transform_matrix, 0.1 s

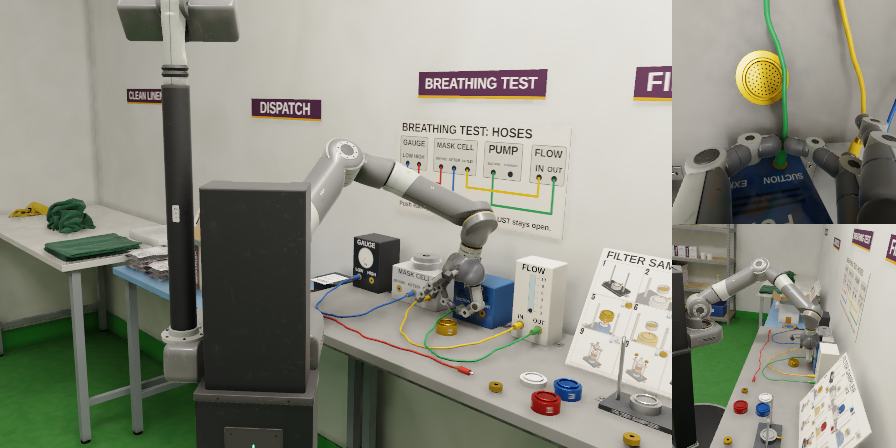R 466 -451 39, 20 15 -97, 62 75 24, 2, tips 0 -15 159, 30 100 174, 0 10 160, -30 95 176. Base. Camera -1254 -210 616, 98 5 -19, 6 -100 1
matrix: -0.760 0.619 0.195 0.466 0.647 0.748 0.149 -0.451 -0.054 0.240 -0.969 0.039; gripper: 0.002; thumb: 0.000 -0.015 0.159; index: 0.030 0.100 0.174; middle: 0.000 0.010 0.160; ring: -0.030 0.095 0.176
base: 0.000 0.000 0.000

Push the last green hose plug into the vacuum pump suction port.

matrix: -0.761 0.618 0.198 0.467 0.646 0.749 0.146 -0.451 -0.058 0.239 -0.969 0.040; gripper: 0.000; thumb: 0.000 -0.010 0.155; index: 0.030 0.097 0.175; middle: 0.000 0.002 0.156; ring: -0.030 0.094 0.176
